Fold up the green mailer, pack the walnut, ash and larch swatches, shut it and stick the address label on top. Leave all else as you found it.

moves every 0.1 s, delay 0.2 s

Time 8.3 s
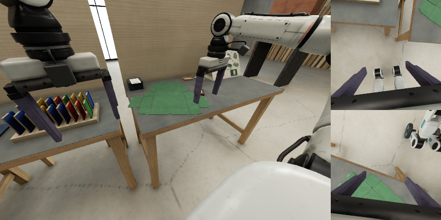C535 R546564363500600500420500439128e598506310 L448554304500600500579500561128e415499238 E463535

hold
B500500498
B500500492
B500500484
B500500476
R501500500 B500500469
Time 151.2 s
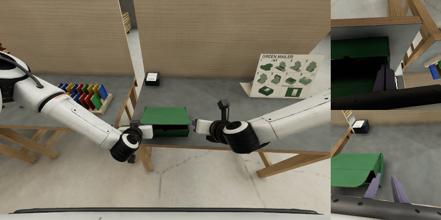C549 R538611327486578561597522493036e611518281 L470620335501561579400507496002e414531297 E500548

R501491498482505519500e528513469
R501493497483505519500e525517472
R501493496484506520500e521518474
R501493494485506521500e516514476
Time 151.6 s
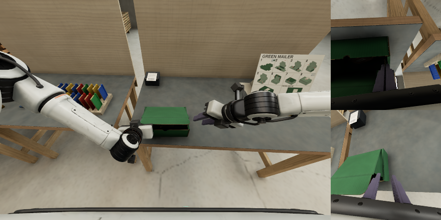C549 R538606327466585540587545478036e624523267 L471620335501561579400507496002e414531297 E500548

R501493493486506522500
R500493493487506523500
R498494492488505524500
R497494492490504524500
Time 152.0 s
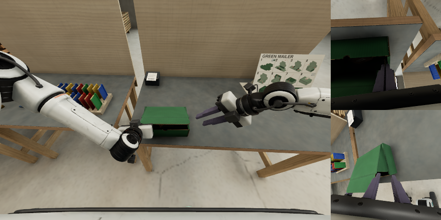C549 R539603324443577527566563459036e631530257 L471619335501561579400507496002e414530297 E500548

R497494492491503525500
R495494493493501525500
R494495493495498526500
R492495494497496526500
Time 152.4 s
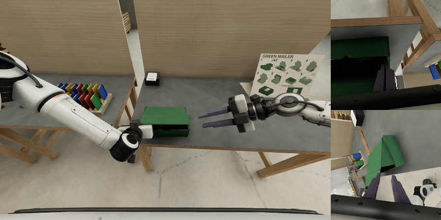C549 R538600321419555521538576447036e634538250 L471619335501561579400507496002e414530297 E500548

R491495496499494526500
R490496497501492525500
R490497498503490523500
R490497498505489520500
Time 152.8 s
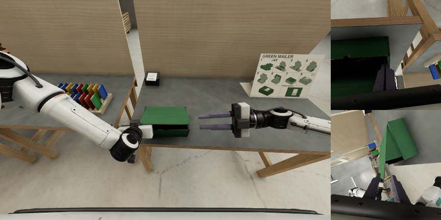C549 R534599319403521511512583446036e631548254 L471619335501561579400507496002e414530297 E500548

R481498499504491514500
R465500499502495507500e484513522
R461500500
R471500500
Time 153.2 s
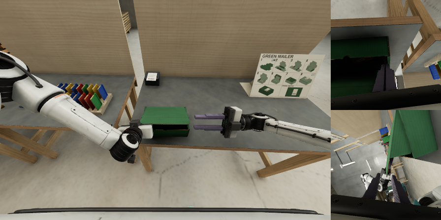C549 R525598318400499499500587451036e624557264 L471619335501561579400507496002e414530297 E500548

R484500500500501499464 L500502500499500500522
hold
hold
hold
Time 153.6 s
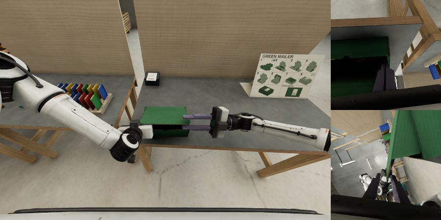C549 R517598318400500500500587452036e622558267 L471620335501562579400507496014e414531297 E500548

hold
R500501500
hold
hold
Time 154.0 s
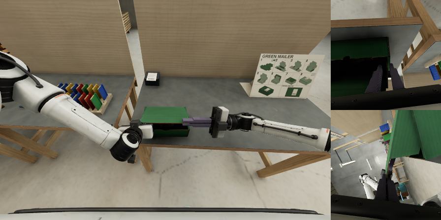C549 R517598318400500500500588452002e622558267 L471620335501562578400507496024e414530297 E500548

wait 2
L499488485
L497477472e498486498
L484479479
L473487495499500501500e467488485
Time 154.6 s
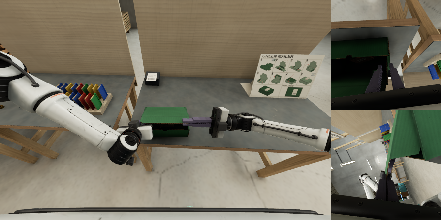C549 R517598318400500500500588452002e622558267 L470615328501562578400507496024e413528297 E500548

L477488509497500501500e463491481
L490485517495500501500e471490483
L498483520493501501500e479488485
L500483523493501501540e486484488
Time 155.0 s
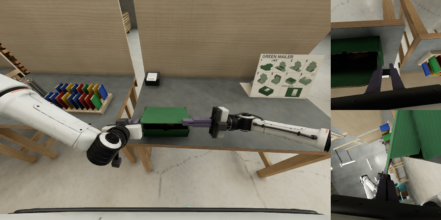C549 R517598318400500500500588452002e622559267 L462609330501565576400506496024e400523289 E500548

L507485531490501501540e501480495
L518489539487501501540e519479505
L529496541487501501540e532485514
R500501500501500500500 L534504539487501501540e540496519
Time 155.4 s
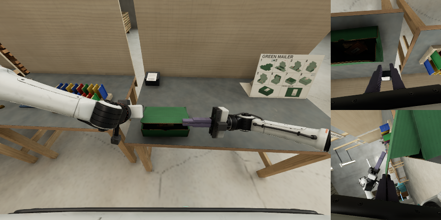C549 R517598318400500500500588452002e622559267 L465603344500576565400503497047e400515288 E500548

R500505499510500500500 L536509537486501501540
R500508497521500500500 L536511536486501501540
R500510498525500500500 L536517532487502501540
R500509499525500500500 L534523528487502501540
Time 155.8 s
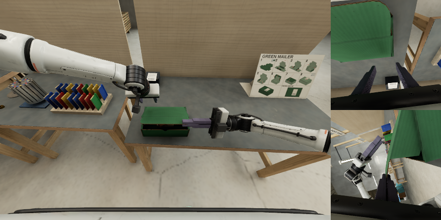C549 R517600317400500500500594466002e622560266 L480605361500588548400501497087e419516296 E500548

R500509500525500499500 L532529523489501501524
R500509500525500499500 L530533520492501501500
R500509501526500500500 L522540511495501501500
R500510501527500500500 L512548500
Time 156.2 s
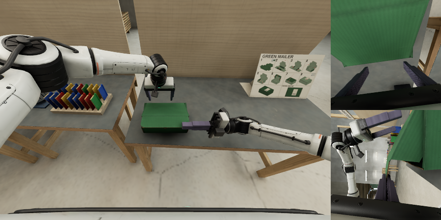C549 R517604317400500500500600501002e621564265 L495616372500595532400500499128e441531301 E500548

R498510499527497500500e493508504 L505540495
R499509503528498500500 L500523494
R499509505528499500500 L499509496
R500510506527500500510
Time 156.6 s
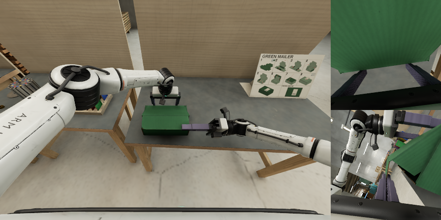C549 R517609318400500500500592539002e618569265 L498630371500595531400500500128e448541301 E500548

R500509507527500500509
R500509508527500499500
R500506506514501499500
R500504504495501499507 L500500499
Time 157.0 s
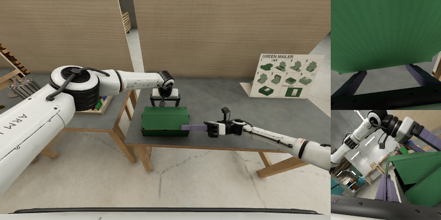C549 R517613321400500499499570572010e615574265 L498631371500595531400500500128e447541301 E500548

R500502503484501499500
R500501502481502498512
R500500502477503498500
R501501502472504498518e505490503
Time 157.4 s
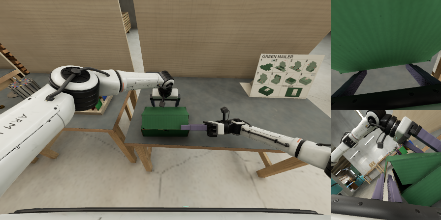C549 R517614322400501500501580560011e615573266 L498631371500595531400500499128e447541301 E500548

R501501502469504497500
R501501502469505497505
R501501501469506497500
R501501501468507497510
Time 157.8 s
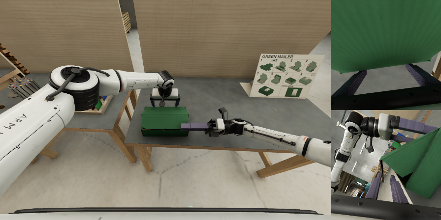C549 R517614322400505503506597523035e617568267 L498631371500595531400500499128e447541301 E500548

R500501502468507498500
R500502502469508498510
R500504503469509497500
R500506505469511496500e506484501
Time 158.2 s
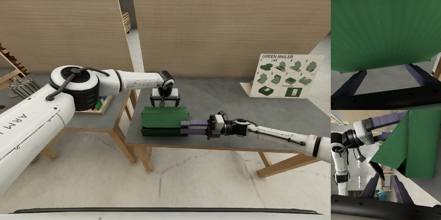C549 R517614321401511508509597478056e620564266 L498631371500595531400500499128e447541301 E500548

R500508509471511496500
R500510513475510497500
R501514509484507498500
R501518502
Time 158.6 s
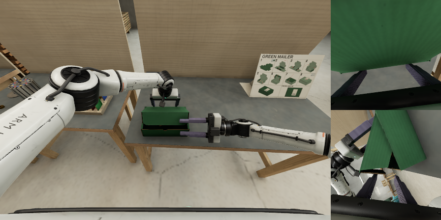C549 R516616324403520515508580441055e622559267 L498631371500595531400500499128e447541301 E500548

R502521497499502499500
R502520496501501499500
R502521495501501498500
R502520495
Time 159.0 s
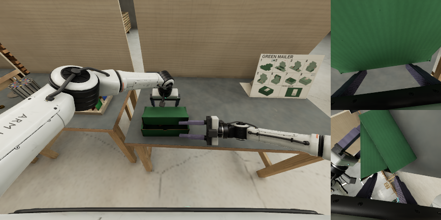C549 R516623323404521516507579438055e620562267 L498631371500595531400500499128e447541301 E500548

R502515497
R502508500499501499500
hold
hold
